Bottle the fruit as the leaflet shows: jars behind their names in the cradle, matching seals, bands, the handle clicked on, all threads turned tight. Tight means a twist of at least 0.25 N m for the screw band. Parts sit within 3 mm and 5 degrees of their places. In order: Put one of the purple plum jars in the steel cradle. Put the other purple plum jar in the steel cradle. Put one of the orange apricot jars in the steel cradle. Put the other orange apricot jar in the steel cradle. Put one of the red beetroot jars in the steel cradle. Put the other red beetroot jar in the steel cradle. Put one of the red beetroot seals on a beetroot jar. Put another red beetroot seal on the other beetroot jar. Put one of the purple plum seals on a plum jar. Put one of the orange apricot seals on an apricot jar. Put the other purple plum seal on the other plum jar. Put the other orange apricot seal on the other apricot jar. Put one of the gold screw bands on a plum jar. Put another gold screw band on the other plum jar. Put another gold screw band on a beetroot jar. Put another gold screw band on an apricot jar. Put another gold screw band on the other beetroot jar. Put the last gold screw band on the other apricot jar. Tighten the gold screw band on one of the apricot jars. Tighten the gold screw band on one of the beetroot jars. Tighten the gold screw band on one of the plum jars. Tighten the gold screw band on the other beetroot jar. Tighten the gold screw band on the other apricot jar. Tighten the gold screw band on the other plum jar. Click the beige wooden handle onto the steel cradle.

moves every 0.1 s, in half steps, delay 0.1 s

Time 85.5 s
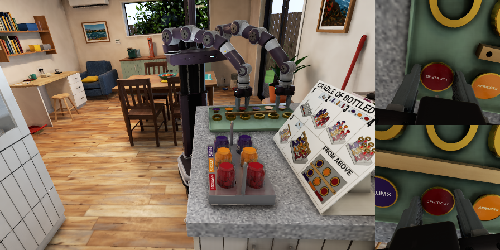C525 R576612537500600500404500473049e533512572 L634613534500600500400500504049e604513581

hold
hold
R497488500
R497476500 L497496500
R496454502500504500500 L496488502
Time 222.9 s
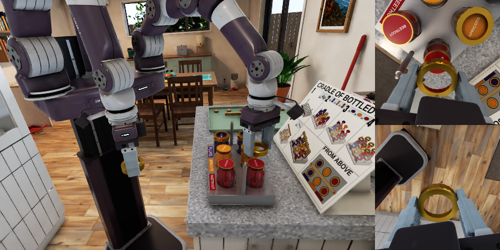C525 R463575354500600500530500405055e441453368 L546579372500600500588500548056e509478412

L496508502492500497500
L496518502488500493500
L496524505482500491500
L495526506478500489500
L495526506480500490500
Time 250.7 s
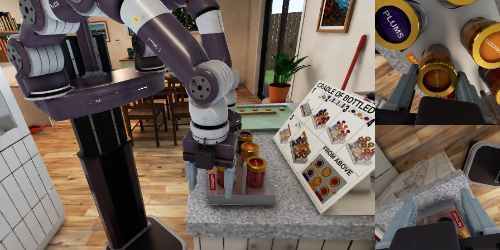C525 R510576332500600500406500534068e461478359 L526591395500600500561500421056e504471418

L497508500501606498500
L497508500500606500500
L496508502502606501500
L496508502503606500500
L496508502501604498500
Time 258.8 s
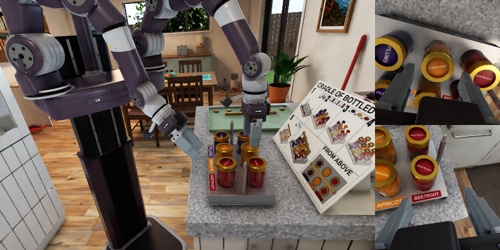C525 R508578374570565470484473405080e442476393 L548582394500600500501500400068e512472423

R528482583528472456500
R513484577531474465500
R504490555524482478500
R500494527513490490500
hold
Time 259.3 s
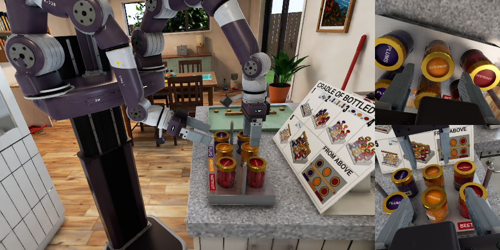C525 R516574393592539497498498400080e442485395 L548582394500600500501500400068e512472423

hold
R496498502
hold
hold
hold
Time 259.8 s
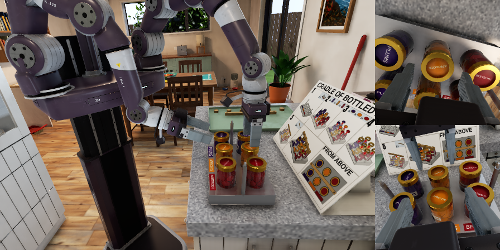C525 R516573394593538500500500400080e442486394 L548582394500600500501500400068e512472423

hold
L497504500501500498500
L497512500
L496522499
L496528499
L497530500
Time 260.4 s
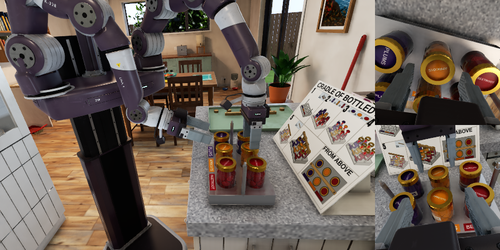C525 R516573394593538500500500400080e442486394 L547585394500600500501500400068e513474422

L497528500
L497520500
L497512500500500500477
L497502500500502500500
hold
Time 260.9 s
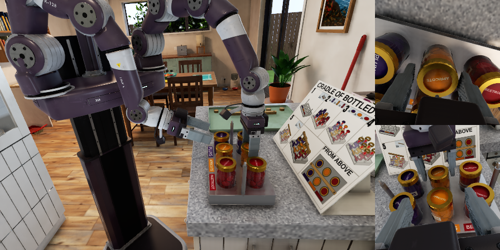C525 R516573394593538500500500400080e442486394 L547592394500600500501500400056e514479420

L497498500500502500500
hold
hold
L497490500498482499500
L497480500498458499500
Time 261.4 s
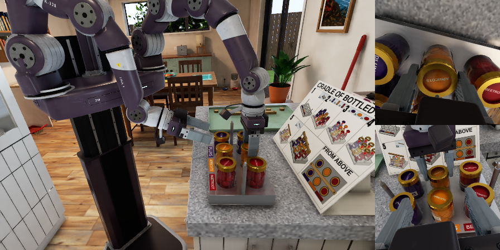C525 R516573394593538500500500400080e442486394 L547592394500600501500501400056e514479420

L498464499500432500500
L497452500500414500500
L497442500498406499500
R500498500 L497438500497404500500
R516498499 L497434500499402502500
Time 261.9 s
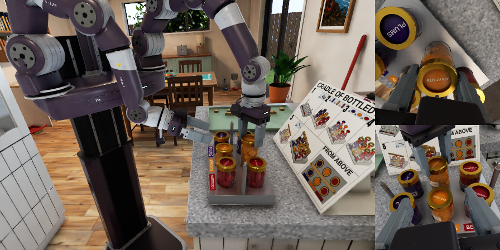C525 R516573394593538500500500400080e442486394 L547583394501600500562500421056e512472422

R536498502e531502498 L497430500500404500500e492478507
R560498503e550504500 L498428499500402500500e479460514
R576500502e547512500 L498428499498402499500e481458516
R566500502 L497428500498404499500e482460514
R543498502 L497430500500408500500e482466511
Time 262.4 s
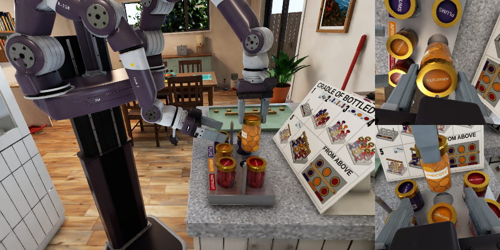C525 R530574394593537500500500400080e450488394 L547565394500600500600500504056e507461427

R519496502 L494442501500426500500e488476509
L496458499500448500500e491484508
L496476499500474500500e496494502
Le501500498
hold
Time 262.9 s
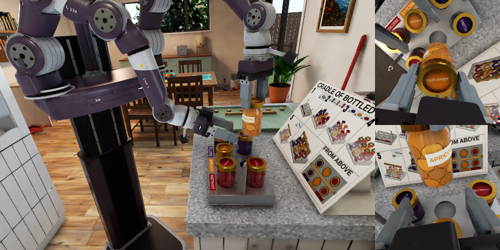C525 R536574394593537500500500400080e453489394 L547552394500600500581500559056e503454429

hold
hold
hold
R514496501
R537496500
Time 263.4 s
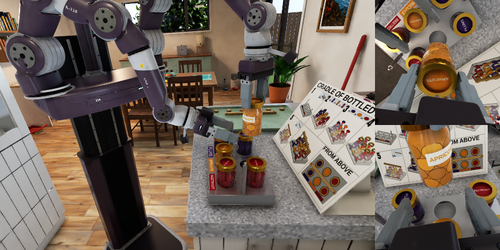C525 R536574394593538500500500400080e453489395 L547552394500600500581500559056e503454429

R553498499502500501500
R557496500502500501497
R544496501
R524496501500500500497
R507496500 L494494501500498500500
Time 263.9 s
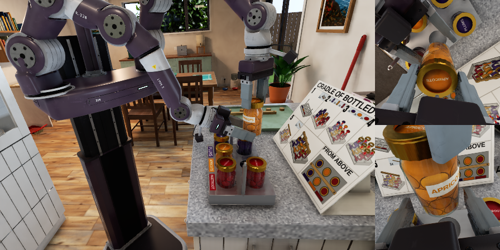C525 R549574394593538500500500400077e458493394 L548552394500600500581500559056e503454429

R498498499500500500497
hold
R497498500500500500497 L498496499500502497500
L498496499501520498500
R497496500501500498497 L496496499500546500500
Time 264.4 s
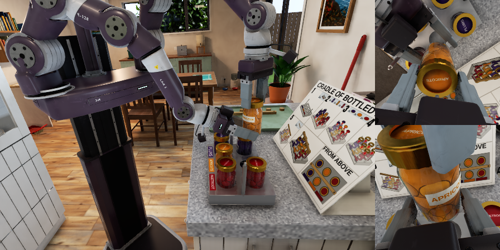C525 R551573394592538500500500400068e459494394 L547552394501600500580500559056e503454429

L496496499500572500500
R497498500498500499497 L494496501500592500500
R497498500 L496496499500600500500
R497498500500500500497 L496496499500602500500
L496496499502602501500
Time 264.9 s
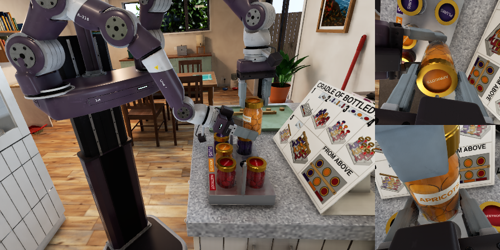C525 R551574394593538499499500400062e459494394 L547552394501600500600499492056e503454429

R497496500500500500497 L496496499500602503500
L496496499499602502500
R496498502500498500497 L496496499500604500500
R496498502 L497498500501604498500
R496498499501500498497 L497496498498602499500
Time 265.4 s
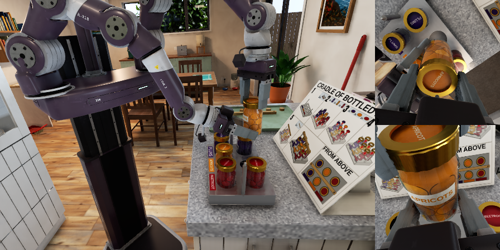C525 R551573394593538500499500400058e459494394 L547553394500600501548500413056e503454429

R496496499501500498497 L497496498498602499500
R496496502500500500497 L497496498498604499500
R496498502500500500497 L498496496498604499500
R498498503500498500497 L498496496497602500500
R498496503500498500497 L498496496497604500500
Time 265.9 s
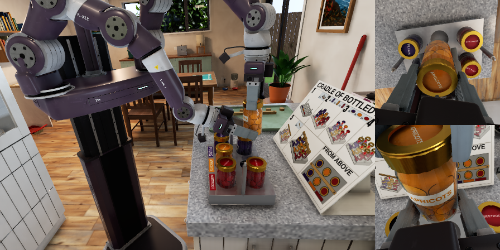C525 R551574394593538499499500400058e459494394 L547553394501600502454502411056e503454429

R496496502501500498497 L496496495497602500500
L495496496497604500500
L494496498499604502500
R498496503 L494496498499602502500
R498498503498498499497 L494496498499602502500
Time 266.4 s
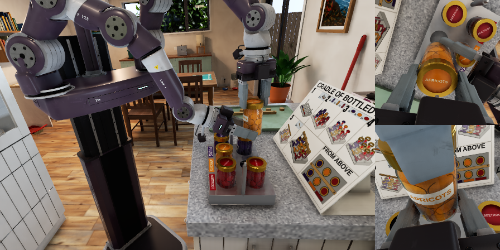C525 R551574394593538499499501400058e458494394 L548553394501600500402501481056e503454429

R499498502498498499497 L494496498500602500500
L495496496500602500500
L496496499502602501500
L496496499500596500500
R498496503499498502497 L496496499500562500500
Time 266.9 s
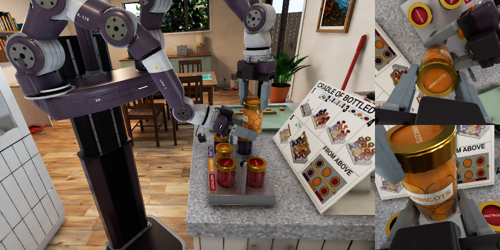C525 R551574394593537499499501400057e459494394 L548553394500600500436500577056e504455429

hold
hold
hold
L496498499498524499500
L496498499498542499500
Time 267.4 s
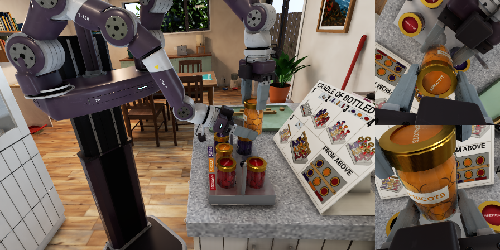C525 R551573394592538499498501400058e459494395 L547553394500600500458500591055e504455429

R496496502 L497496500500530500500
hold
hold
R496496502498496499522
L496496499500500497500
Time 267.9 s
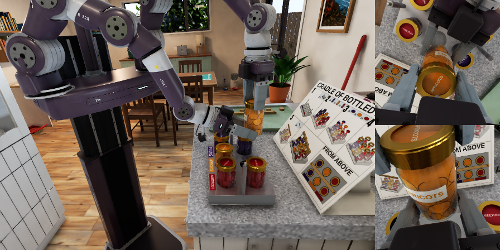C525 R551574394592538499498501400058e459494395 L547553394500600500476500597054e504455429

hold
R491500498 L496496499500500500500
R476500499
R453498500 L497498500500496500500
R427496501 L497512500501480498500
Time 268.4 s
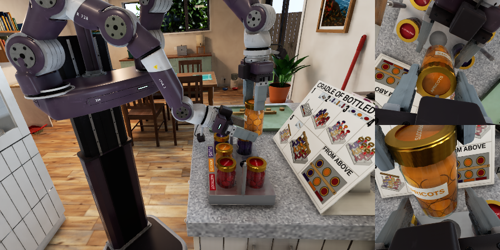C525 R549574394593538500500500400080e458493394 L547553394500600500476500597054e504455429

R407498501 L498530499501458498500
R396498500 L500550497498432499500
R394500498 L501568498498410499500
R410500498 L501576498500400500500
R433500500 L498574499498400499500
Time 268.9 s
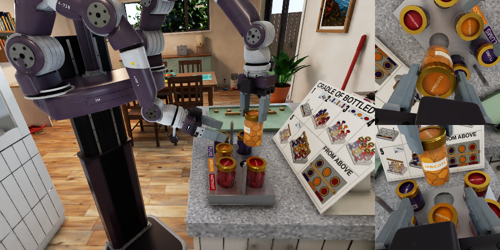C525 R524573394592538500500500400080e449486394 L548565393501600500432500574054e507461426

R463500500e503496500 L497562500498400499500e508524493
L496550502497398500500e516538489
L499534502499400502500
L496526502500398500500
L498522499498400499500
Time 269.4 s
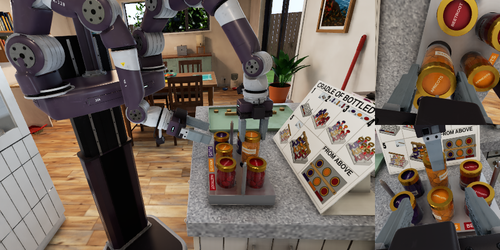C525 R516574394592538500500500400080e447484394 L548582393500600500401500485054e512472422

L494530501500402500500
L498536503500410500500
L500532500500424500500
L497520500500452500500
L497508500498480499500
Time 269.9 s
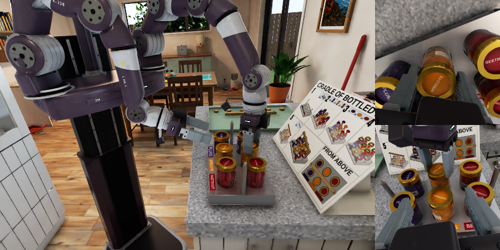C525 R516574394593538500500500400080e447484394 L549591393500600500447500415054e514479420

hold
L494498501500498500500
hold
hold
R497498500 L497500500500502500513
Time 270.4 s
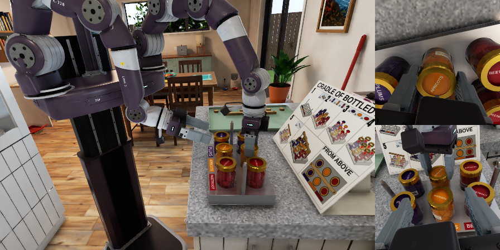C525 R516573394593538500500500400080e447484394 L548593393501600500456501410054e514480420

hold
L497500500500502500500
L497496500
L497484500
L497472498500498500500
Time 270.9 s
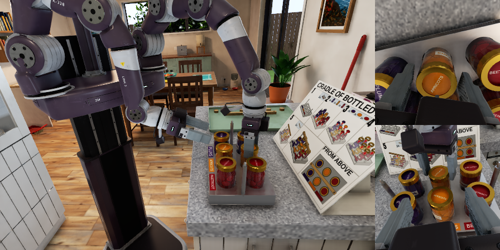C525 R516573394593538500500500400080e447484394 L548593393500600500455501411067e515481420

L496458485500488500500
L493450465500478500500
L489464437500468500500
L489482414500462500500
L490494420499468502500
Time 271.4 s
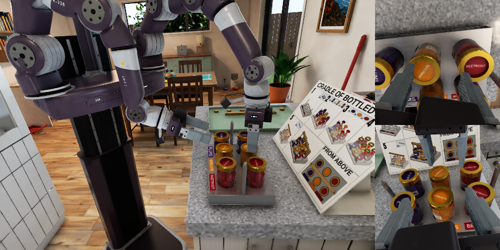C525 R516573394593538500500500400080e447484394 L548583385501600500469501405067e511476418

L490496440497478500500
L493498472498488499500
L495498494
hold
L499498502
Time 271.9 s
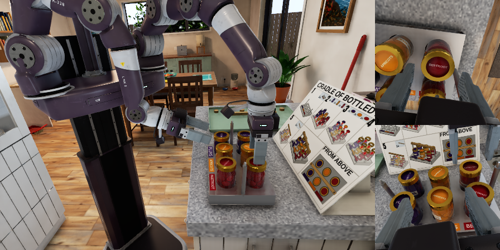C525 R516573394593538500500500400080e447484395 L546583372501600500487501401067e509480411

hold
L500504500
L500512500
L500520500
L500528500
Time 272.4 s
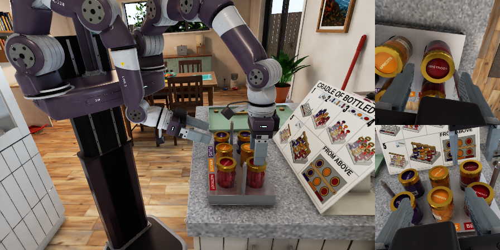C525 R516573394593538500500500400080e447484394 L546584372500600500487500401067e510482411

L497530500
L497528500
L497520500
L497510500500500500477
L497504500500502500500
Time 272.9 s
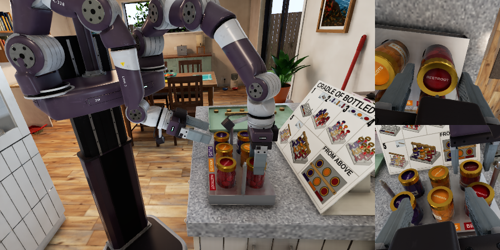C525 R516573394593538500500500400080e447484395 L546592372500600500487500401067e511488410

hold
hold
hold
hold
L499490502498482499500
L499478502498460499500
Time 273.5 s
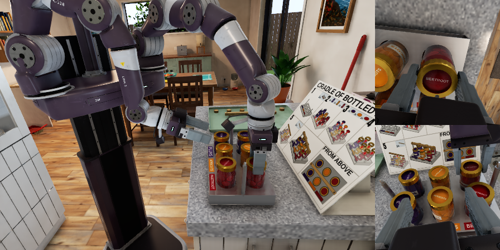C525 R516573394593538500500500400080e447484394 L546592372500600500488500401056e511488410

L498462499499434502500
L497454500499414502500
L497444500498404499500
R498498499 L497436500498402499500
R508498489500502500500 L496432499500404500500
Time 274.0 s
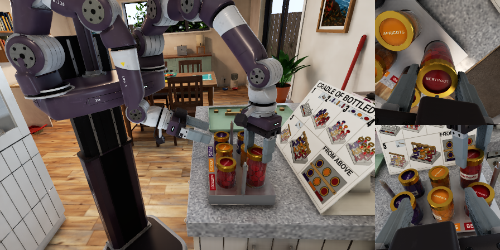C525 R516573394593538500500500400080e447484395 L547581372501600500559499419056e510481411

R522498474500506500500 L497430500499404502500
R539500457500510500500 L498428499499402502500
R552500447500512500500 L498426499500404500500
R555500439500514500500 L497428500500404500500
R553498439500514500500 L497430500500406500500
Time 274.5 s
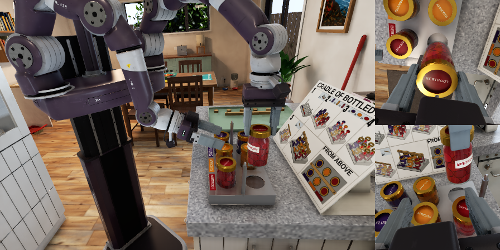C525 R526574383592538493492500400080e450486390 L546563372500600500600500499056e507469415

R539498454500510500500 L497442500500426500500
R525498469500508500500 L496458502500450500500
R512498484 L496478502500474500500
L497490500
R497498500
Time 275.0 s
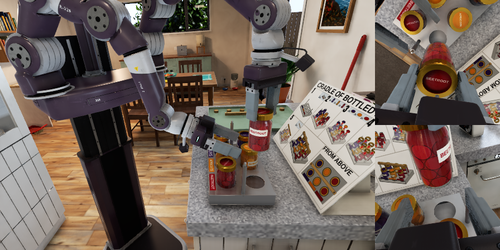C525 R535574374592537486485501401080e454489386 L546552372500600500588500548056e504463417

hold
hold
R514496498
R534496495
R550494493
R558494493500500500497
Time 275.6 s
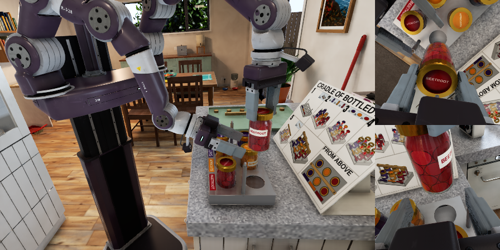C525 R539574373592537486485501401080e455490386 L546552372500600500588500547056e504462417

R544494495
R524496498
R508496499500500500497 L494496501500498500500
hold
R497496500500500500497 L496494502498498499500
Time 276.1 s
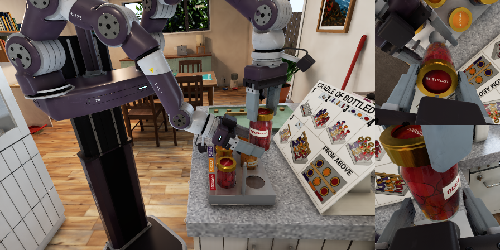C525 R549573372592538486485500401074e459493385 L547552372500600500588500548056e504462417

L497494500498502499500
R497498500500500500497 L497496500500522500500
L497496500501546498500
R497498500500500500497 L497496500501572498500
L497496500500590500500
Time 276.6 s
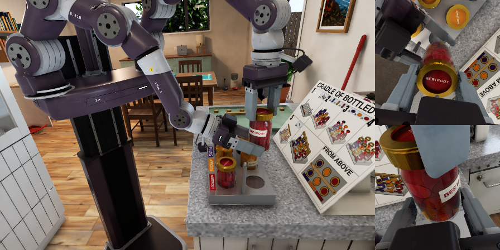C525 R549573372592538486485500401068e459493385 L547552372500600500595500532056e504462417

R496498502500500500497 L497496500500600500500
L496496502501602498500
R497498500498500499497 L494496501500604500500
R497496500 L496496499500604500500
R497496500500500500497 L497496500500602500500
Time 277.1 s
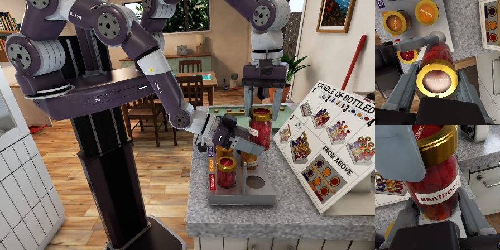C525 R549573372592538486485500401059e459493385 L546553372500600500582499442056e504462417

L496496502502602501500
R497498500500500500497 L497498500500602500500
L496498499500604500500
R496498502501500498497 L496496499500604500500
R496496502501500498497 L496496499498604499500
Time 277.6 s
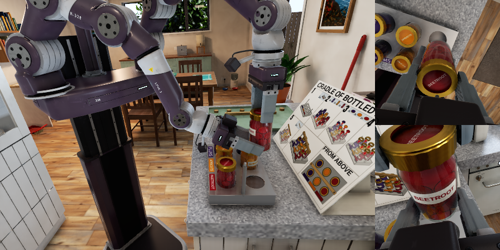C525 R549573372591538486485500401058e459493385 L547553372500600500508500400056e505463417

L496496499498602499500
R498496503500498500497 L496496499498604499500
R499498502500498500497 L497496498499604502500
R499496502501500498497 L497496498499602502500
L496496499499602502500
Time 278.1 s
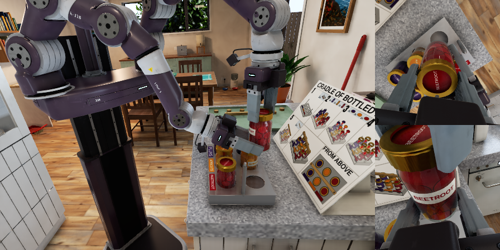C525 R549573372592538486485500401058e459493385 L547553372501600501415501448056e504463417

R498498503500498500500 L496496499499602502500
L494496501499604502500
R499496502500500500497 L494496498499604502500
R499496502500500500497 L496496499500602500500
R500496503498498499497 L496496499500602500500
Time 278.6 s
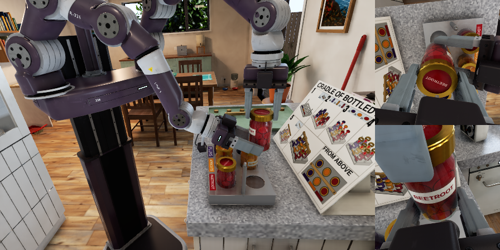C525 R549573372591538486485500401058e459492385 L547553372501600500409500542056e504463417

R499498502 L496496499500602500500
L494496501500596500500
R499498502500500500497 L494496501500560500500
L496496499
hold
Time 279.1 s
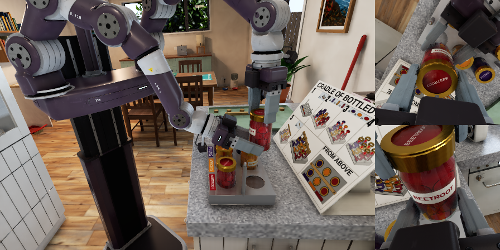C525 R549573372591538485484501401058e459493386 L547553372501600500470500595056e504463417

hold
L496496499500524500500
L496496499500542500500
L497496500499530502500
L497496500
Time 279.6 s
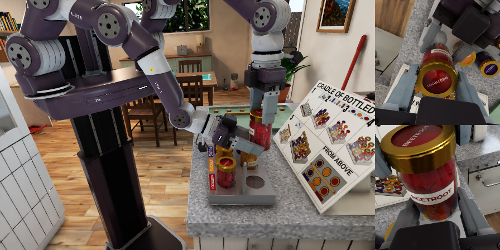C525 R549573372591538485484501401058e459493386 L547553372500600500486500599056e504463417

hold
R496496502 L494496501498502499500
hold
hold
L497496500500522500500
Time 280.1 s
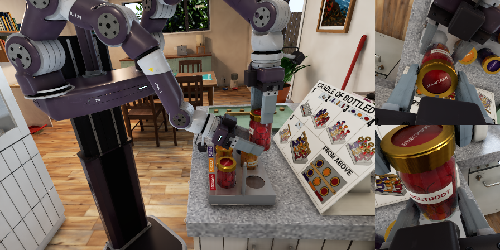C525 R549573372591538486484501401058e459493386 L546553372500600500490500600056e504463417

L498498499500540500500
L497498500500530500500
R499498502498498499497 L496496499
hold
hold
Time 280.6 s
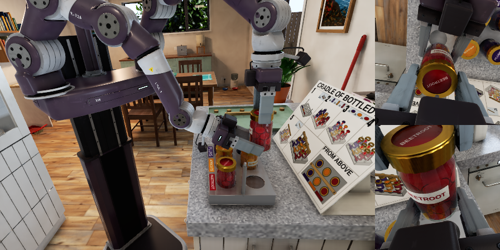C525 R549573372591538485484501401057e459493386 L547553372500600500509500600056e504463417

R496496502
hold
hold
hold
R498498503500498500523
hold
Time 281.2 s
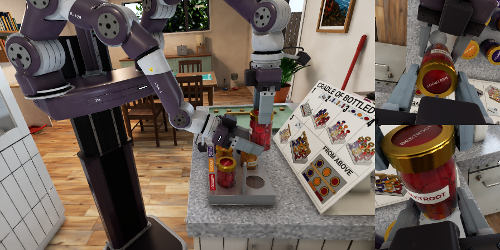C525 R549573372591538485484501401057e459493386 L547553372500600500509500600056e504463417

L496496499498500499500
R493498500
R476498502 L497496500500500500500
R455498507 L496498502500498500500
R430496510 L496512502499480502500
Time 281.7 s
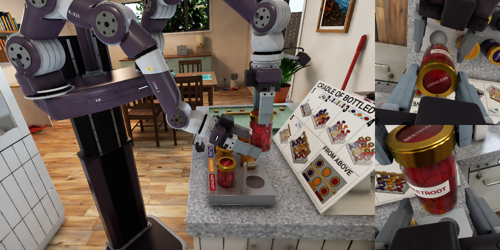C525 R546573372591538486485501401080e458492386 L547554372500600500509500600056e504463417

R409496515 L494530501500458503500
R398498516 L493550502500432503500
R394500516 L494568501499410502500
R412500514 L496576502498402499500
R434500511498498499500 L497576500498398499500
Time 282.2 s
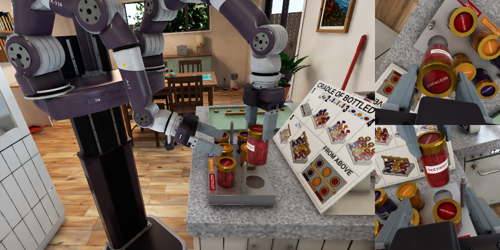C525 R521573376591538486485501401080e450485387 L546568372498600499451500587056e507469415

R465500504 L497562500500400500500
R487500500 L499550502500400500500
L500534500498398499500
L496524502497398500500
L496524502499400502500
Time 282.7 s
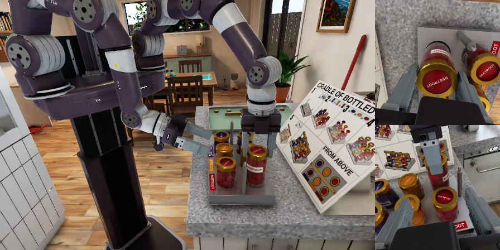C525 R515573377592538487486500401080e447484387 L546583372501600498400501509056e510479412

L496530502499400502500
L497532500500412500500
L497530500500426500500
L496520502499454502500
L496508502499480502500
